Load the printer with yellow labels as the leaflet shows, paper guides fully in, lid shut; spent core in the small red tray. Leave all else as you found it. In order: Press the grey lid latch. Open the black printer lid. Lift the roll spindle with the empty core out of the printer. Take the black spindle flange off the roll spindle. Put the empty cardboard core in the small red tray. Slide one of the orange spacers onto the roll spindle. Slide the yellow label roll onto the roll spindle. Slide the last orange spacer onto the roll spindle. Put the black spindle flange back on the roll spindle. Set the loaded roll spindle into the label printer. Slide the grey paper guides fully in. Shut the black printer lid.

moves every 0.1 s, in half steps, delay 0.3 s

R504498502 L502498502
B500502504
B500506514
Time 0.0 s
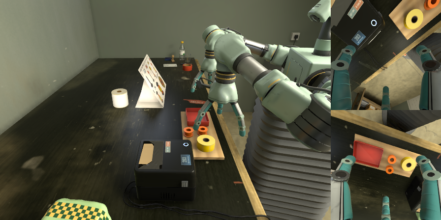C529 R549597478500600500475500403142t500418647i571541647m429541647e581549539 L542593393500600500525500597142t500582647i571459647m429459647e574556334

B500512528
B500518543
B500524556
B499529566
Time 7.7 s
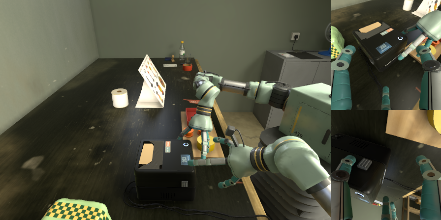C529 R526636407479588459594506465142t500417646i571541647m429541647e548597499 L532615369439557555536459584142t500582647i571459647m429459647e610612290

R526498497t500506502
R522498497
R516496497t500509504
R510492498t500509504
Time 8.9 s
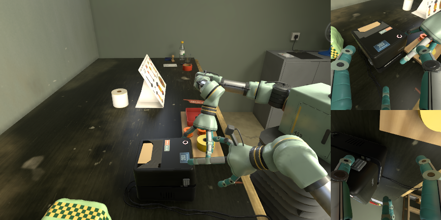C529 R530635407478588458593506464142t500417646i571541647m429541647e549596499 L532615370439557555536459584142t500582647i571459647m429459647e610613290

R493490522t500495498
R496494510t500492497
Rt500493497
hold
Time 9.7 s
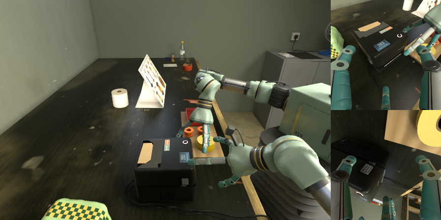C529 R528632413479588458594506465142t500418647i571541647m429541647e551595505 L533615369439557555536459584142t500582647i571459647m429459647e610613290

L506494500
hold
R504496500
R504496500
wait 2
R504466536t500509500i493496500m507496500
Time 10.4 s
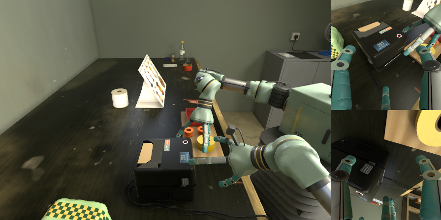C529 R528632413479588458594506465142t500418647i571541647m429541647e551595505 L533614369439557555536459584142t500582647i571459647m429459647e610612290

R503438570500498502500t500512500i490494500m510494500 L500500504
R502420592506486506500t500511500i491495500m509495500e545458566 L491504526
R502426590511472512500t500508499i491495499m509495499 L480510553
R497440574519454519500t500506500i491495500m509495500 L469516575
R495454560525440525500t500505500i491495500m509495500 L462520582
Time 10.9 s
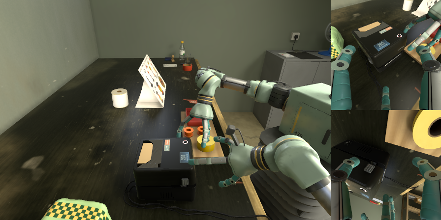C529 R528627418478588458594507466128t500429647i562536647m438536647e553593508 L533614369439557555536459584142t500582647i571459647m429459647e610612290

R492464548529430529500t500505500i490494500m510494500 L460522584
R492470540531424531500t500507500i490494500m510494500 L460522580
R494472536533420533500t500508500i490494500m510494500 L459520572
R494474534534418535500t500508500i490494500m510494500 L457520562
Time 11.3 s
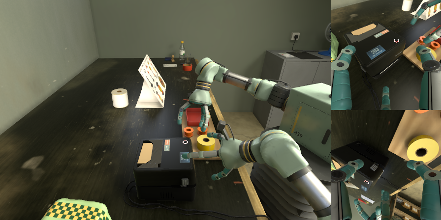C529 R527618430479590462598518489106t500437647i552530647m448530647e559587516 L528617380439558555536459584142t500582647i571459647m429459647e603613296

R494476534536418536500t500508500i490494500m510494500 L456518550
R491478532536418536500t500508500i490494500m510494500 L456516540
R491478532536418534500t500509500i489494500m511494500 L459506524500498502500
R493476530536416534500t500512500i495497500m505497500 L466492512502496504500
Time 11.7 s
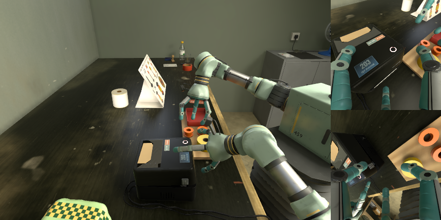C529 R526615436478592468589532532080t500446647i539523647m461523647e561583517 L522620391439558555536459584142t500582647i571459647m429459647e596614305

R493478530535416532500t500512500i495497500m505497500 L476466499506490508500
R493478528535416532500t500512500 L486440493509486512500
R493482524535416530500t500503499i493496498m507496498 L485414489513482515500m505501502
R491482520537416528500t500511496i482490493m518490493 L483396489513480519500m507501503
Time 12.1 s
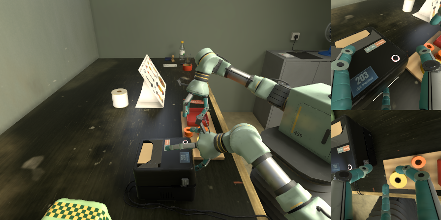C529 R524612441474593475561536571056t500459647i529517647m471517647e563579518 L515622395439557554536459584142t500582647i571459647m425459645e591615311

R493484516539416526500t500503499i497498499m503498499 L475384487513478521500m509501504
R493486514541418526500t500511498i491495497m509495497 L467380487513478521500m511501504e485464519
R492488510541418524500t500498502i510506503m490506503 L457382488511478522500m512502504
R492490506543418522500 L448386490511478522500m512502504
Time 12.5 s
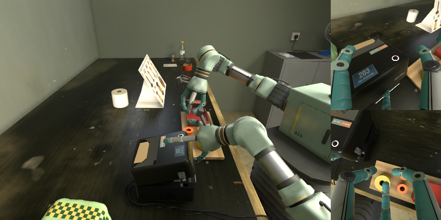C529 R523609445469593480519527594030t500471645i517510643m483510643e565576520 L513610393430550551531456584142t500582647i571459647m423458644e591612311

R492490502545418520500i509505503m491505503 L437394489511476524500
R492492498545418520500e501466482 L430400491511476524500m507501503
R494492494547418518500e499466478 L421408490511476526500
R494494492549418518500e499464476 L412418492509476526500m504501502
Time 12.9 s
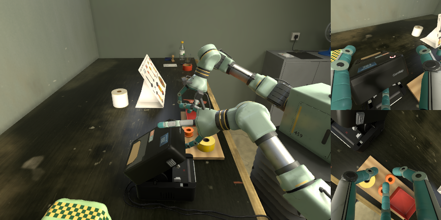C529 R521608447465593485476506597041t500471646i524514646m476514646e566573519 L506593392420540546526454585142t500582647i571459647m430459647e588605314

R494496490551418518500 L404432494509476524500m502501501
R493496488551420518500 L396442497507478522500m501500500
R493498488551420516500 L390456499507482518500m499500500e472472581
R493498488551420516500 L392468499m499500499e476468583
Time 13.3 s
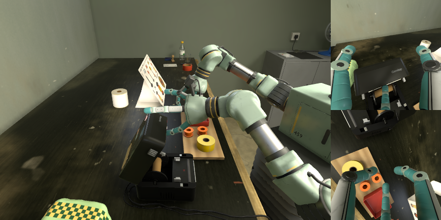C529 R520607447461592492439481576045t500470646i526515647m474515647e567568516 L493580391411527537521452585142t500582647i571459647m434460649e585601321

R493498488551420516500 L420480498502492508500m497499499e483472565
R495496488549424516500 Lm496499498e488482543
R498496490537444510500
R500494494522466507500
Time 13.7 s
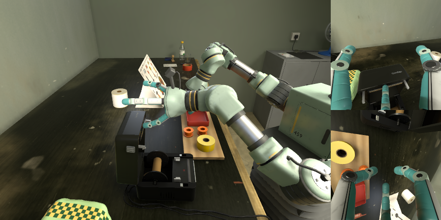C529 R518607446455589499417459538045t500470646i526515647m474515647e566563513 L476573390407519530517450585142t500582647i571459647m433460648e580596333

hold
hold
hold
hold
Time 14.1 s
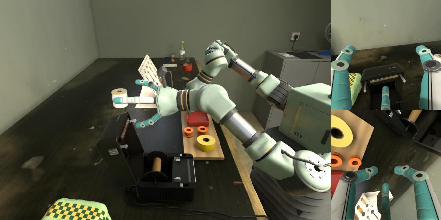C529 R517607444450587501413450504045t500470646i526515647m474515647e567560511 L472572390406518529517450585142t500582647i571459647m429459646e579594337

hold
hold
R504496496 L506496498
L506496498
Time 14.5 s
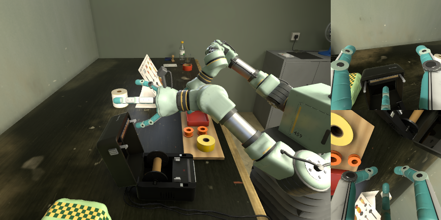C529 R517607445450587502413450503045t500470646i526515647m474515647e567560511 L472573390406518529517451585142t500582647i571459647m429459646e579594337

hold
hold
hold
L547500474506514496500t500491500i493504500m508505500
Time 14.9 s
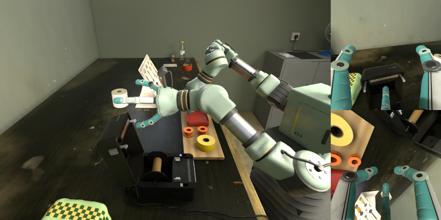C529 R517607444450587502413450503045t500470646i526515647m474515647e567560511 L472572390406518529517450585142t500582647i571459647m429459646e579594337

L592506450512526491500t500488500i489506500m511507500
L631510424517538487500t500489500i490506500m510506500
L650512415519544485500t500492500i491505500m510506500
L656512415519546483500t500494500i490506500m510506500
L655512421521548483500t500495500m504502500
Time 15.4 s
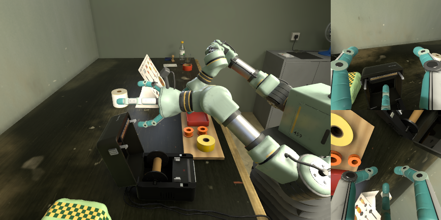C529 R517607445450587501413450503045t500470646i526515647m474515647e567560510 L476573388407518533519449584131t500574647i564463647m437463647e581596332

L649514429521546479500t500495500i497502500m504502500
L639516438523544477500t500497500m501500500
L624518450527540469500t500496501i489506500m512507500
R502498492 L607520465528538463500t500500499i498501500m501501500e542536458
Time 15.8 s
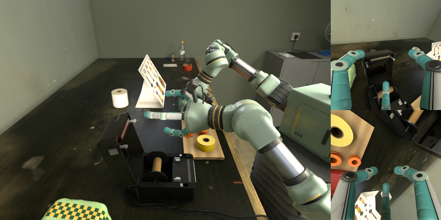C529 R517607444450587502413450503045t500470646i526515647m474515647e567560510 L498575376418521554532439572107t500564647i552470647m447470647e592603309

R496502452 L591524480530534455500t500496500i495503500m505503500e527534477
R486504407 L580526492532532451500t500498499i504498499m496498499e517532487
R478508367 L574528497532530447500m497498500
R473510345 L570530499532528445500
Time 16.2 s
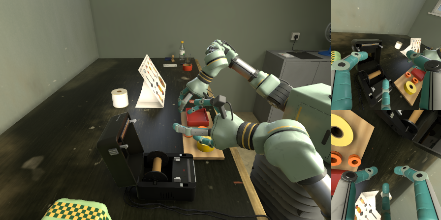C529 R517607444450587502413450503045t500470646i526515647m474515647e567560511 L517578368434523572536426557095t500560647i546473647m454473647e602609297

R469518341 L568530499532526445500
R465526345 L568530501532526445500
R455542354 L566530505532526445500
R446554362 L566532505530526445500
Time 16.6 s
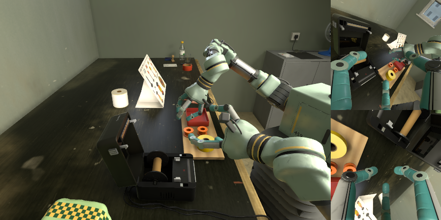C529 R514608429450587502413450503045t500470646i526515647m474515647e560557496 L529583367453526585522410539099t500558646i550471646m450471647e605613294

R438566367 L564532505530528445500
R436568377 L564532505530526445500
R452552410 L566532505532528445500
R472530447 L566532507532526445500
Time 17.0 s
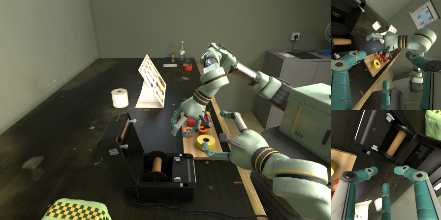C529 R507614406451587502413451503045t500470646i526515647m474515647e552558473 L539588368472522593498403522100t500558646i550471646m450471647e607619293

L568532507532526445500
L564530509530526447500
L548522508522520461500
L528514505513512475500
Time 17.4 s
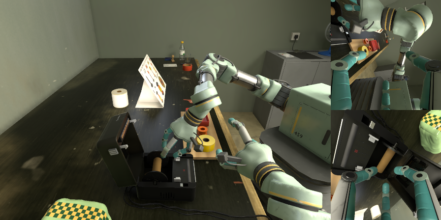C529 R499623390451587502413451503045t500470646i526515647m474515647e548565457 L549593368490512599472404509100t500558646i550471646m450471647e609627294

hold
hold
hold
hold
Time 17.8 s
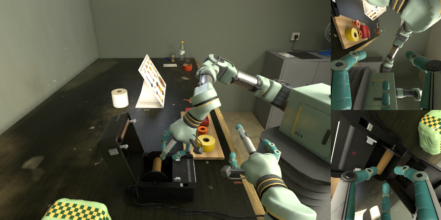C529 R498623389450587502413450503045t500470646i526515647m474515647e548565456 L557597369502500600451413501100t500558646i550471646m450471647e613635294

hold
hold
R500498504 L500498506
R500498506
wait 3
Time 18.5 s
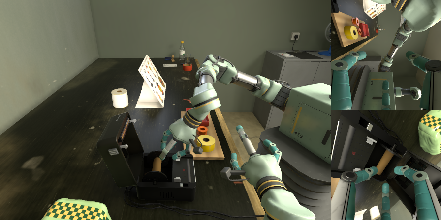C529 R498623389450587502413450503045t500470646i526515647m474515647e548565456 L558597369503500600450414501100t500558646i550471646m450471647e613635294

hold
R488522505
R472548505
R458572508500502500500
R454580508
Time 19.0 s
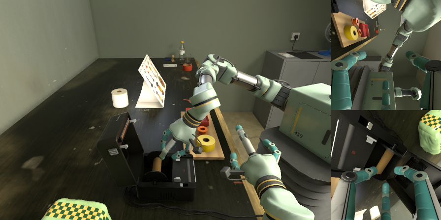C529 R498623390450587502413450503045t500470646i526515647m474515647e548565456 L557597369503500600450414501100t500558646i550471646m450471647e613635295

R460572506
R468558505
R476546503
R480536503
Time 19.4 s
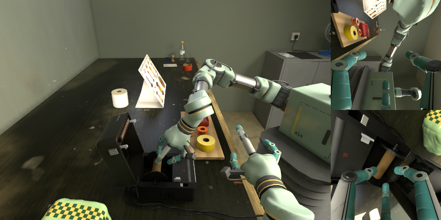C529 R493631390450587502413450503045t500470646i526515647m474515647e546571455 L557597369503500600450414501100t500558646i550471646m450471647e613635295

R488524503
hold
R498504502
hold
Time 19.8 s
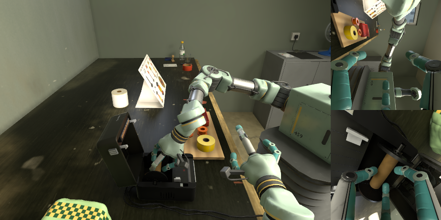C529 R488640391450587502413450503045t500470646i526515647m474515647e544577454 L557597369503500600450414501100t500558646i550471646m450471647e613635295

hold
hold
Ri497497500m503497500
Ri496496500m504496500
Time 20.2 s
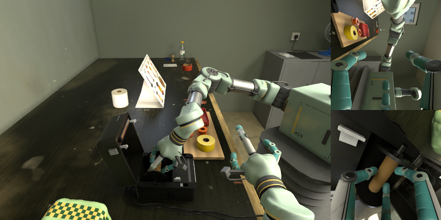C529 R487642391450587502413450503045t500470646i526516647m475516647e544578454 L557597369503500600450414501100t500558646i550471646m450471647e613635295

hold
Ri495496499m505496499
Ri495496499m505496499
Ri495496499m501499499
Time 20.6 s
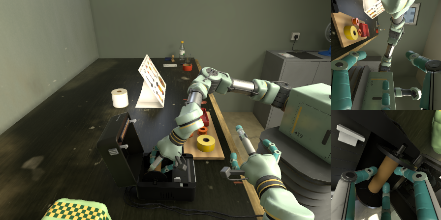C529 R487642391450587502413450503043t500469646i524515647m476515647e544578454 L557597369503500600450414501100t500558646i550471646m450471647e613635295

Ri495496500m500499500
Rt500501500
Ri495496499
Ri494495499
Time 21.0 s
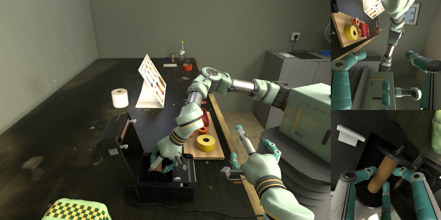C529 R487642391450587502413450503039t500468647i521513647m479513647e544578454 L557597369503500600450414501100t500558646i550471646m450471647e613635295

Ri494495499
Ri494495499
Ri494494499
Ri494494499
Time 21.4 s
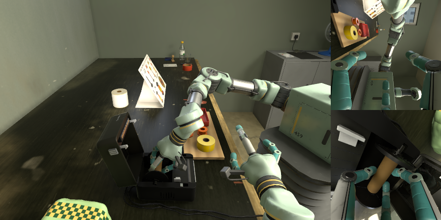C529 R487642391450587502413450503037t500468647i518512648m478513647e544578454 L557597369503500600450414501100t500558646i550471646m450471647e613635295

Ri493493498
Ri492493498
Ri492492498
Ri492492498
Ri491491497
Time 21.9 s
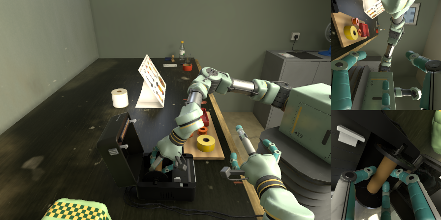C529 R487642391450587502413450503035t500467647i514511649m478513647e544578454 L557597369503500600450414501100t500558646i550471646m450471647e613635295

Rt500504499i492492495m504498499
Rt500508497i488489491m509495496
Rt500513496i483486488m513492494
Rt500513496
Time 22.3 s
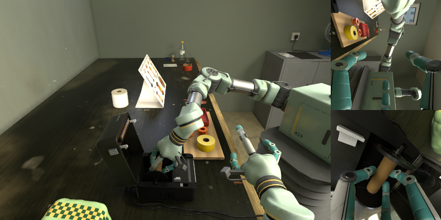C529 R487642391450587502413450503033t500467647i511511650m478513647e544578454 L557597369503500600450414501100t500558646i550471646m450471647e613635295

Rt500513496i487485491m507493497
Ri489485492m504494498
Ri490485492
hold
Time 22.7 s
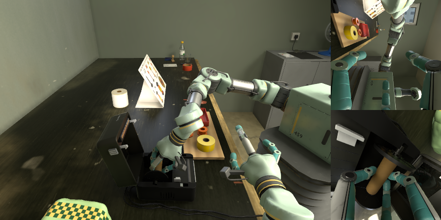C529 R487642391450587502413450503025t500468647i506510647m486510644e544578454 L557597369503500600450414501100t500558646i550471646m450471647e613635295

Ri490484491m504493497
hold
R504494502
R504482502i491483491m503492497
R506466502
R508450502
R516438503i492484492m503494497
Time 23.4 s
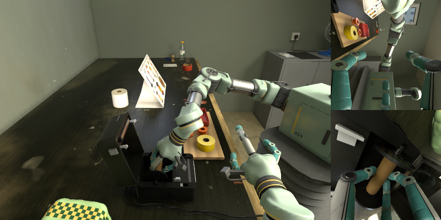C529 R487642391450587502413450503025t500468647i506510647m486510645e544578454 L557597369503500600450414501100t500558646i550471646m450471647e613635295

R534426506t500515495i494484493e510464510 L502496504
R553416512498502500500
R567414513496510500500i496484494m501496499
R573418515492522498500
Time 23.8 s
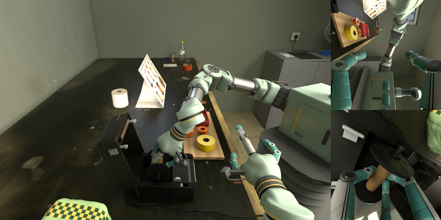C529 R488636391450587502413450503024t500466647i505508646m485508644e545575454 L557597369503500600450414501100t500558646i550471646m450471647e613635295

R575430513488538495500
R575442513482550491500
R573456513477564487500m500496500
R573464515473574485500
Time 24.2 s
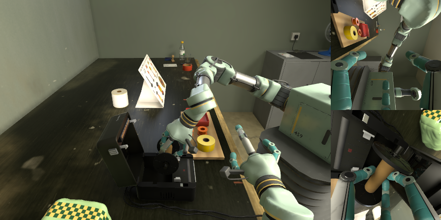C529 R497624393450587503414450509024t500466647i505508646m486508644e547567458 L557597370503500600450414501100t500558646i550471646m450471647e612635295

R571470515469580485500 L502498502
R571474513469584485500
R569476515467586485500
R567476515467588483500i496484494m500495498
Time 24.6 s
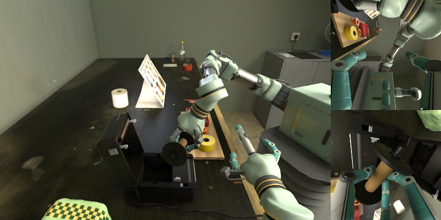C529 R508617394457590507419458542024t500466647i505508646m485508645e550561459 L557597369503500600450414501100t500558646i550471646m450471647e612635295

R567476515467588483500
R567478515467588485500
R569478515467588487500e491518524
R569476515467588489500
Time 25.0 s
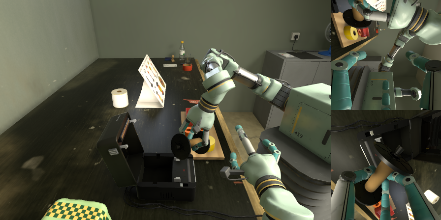C529 R518614396468594508444474579024t500466647i505508646m485507644e550560460 L557597369503500600450414501100t500558646i550471646m450471647e612635295

R567474515466586494500
R565474513466586498500
R565472511466586502500
R564472509466588506500
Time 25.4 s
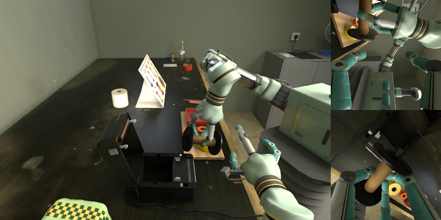C529 R529611398477597504484492598024t500465647i504508646m485507644e550561464 L557597369503500600450414501100t500558646i550471646m450471647e612635295

R564470507466588510500
R562470507466588512500
R562470505467588514500
R562470505469588515500e501496484
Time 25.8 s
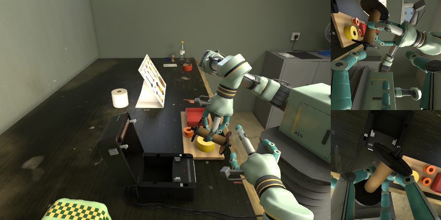C529 R538607399476597497528510596024t500465647i504508646m485507644e549563469 L557597369503500600450414501100t500558646i550471646m450471647e612635295

R562470505469588515500
R562470505469588517500
R562470503469588517500
R562470503469588517500e520458459
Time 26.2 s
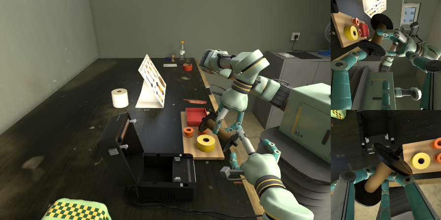C529 R547603400467594494565527571024t500465647i504508646m485507644e549563470 L557597369503500600450414501100t500558646i550471646m450471647e612635295

R562470503469588517500e528446459
R558472503469584515500e536438462
R544478504476562511500e531450473
R528486503486538507500e519468485
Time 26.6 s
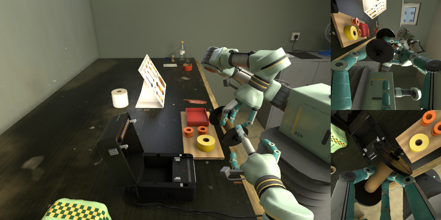C529 R555599400456590497585543531024t500465647i504508646m485507644e551559464 L557597369503500600450414501100t500558646i550471646m450471647e612635295

hold
hold
hold
hold
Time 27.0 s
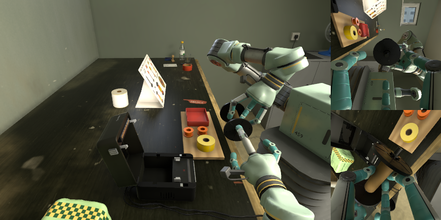C529 R562596400450587502587550498024t500466647i504508646m485507644e556551460 L557597369503500600450414501100t500558646i550471646m450471647e612635295

hold
L495494530502510502500
Rt500517494i497485495m500496500 L489492557504518502500
L485490575504522502500
R500498504 L487492575504518500500
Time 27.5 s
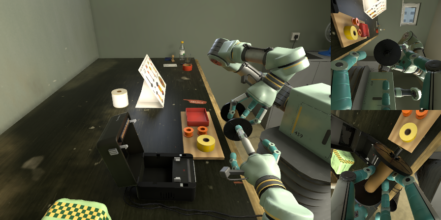C529 R562596400450587502587550496024t500466647i504508646m485507644e556550459 L557597369503500600450414501100t500558646i550471646m450471647e612635295

L493492562502512500500
L500494550
L503496532
hold
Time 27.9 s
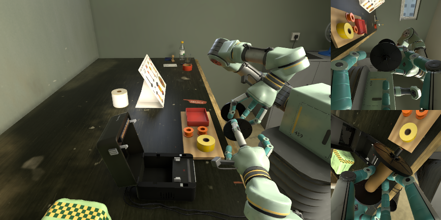C529 R562596400450587502587550496025t500466647i505508646m484508645e556550459 L555596378512498599450413504100t500558646i550471646m450471647e605634301

L504498508
hold
hold
R502498502
